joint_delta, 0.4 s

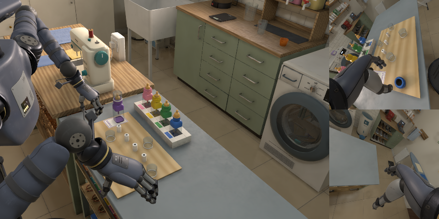R joints 41 75 -13 118 73 -90 31, 473 -385 378, 0 0 -100, 100 0 0, 96, tips 15 -12 123, 21 106 124, 4 106 125, -13 107 122, -28 104 102. L joints 64 109 -114 142 23 -22 43, 265 326 117, 0 -1 -100, -90 43 0, 60, tips 15 -9 125, 24 -84 125, 6 -85 126, -10 -40 66, -22 -39 60. Torso joints 818. Base. Camera 507 -902 987, 7 82 -57, 100 -6 4

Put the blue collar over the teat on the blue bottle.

R497502502500501503500500 L647464256443273513650500t500500500i500500500m500500500r500500500l500500500 B500500500
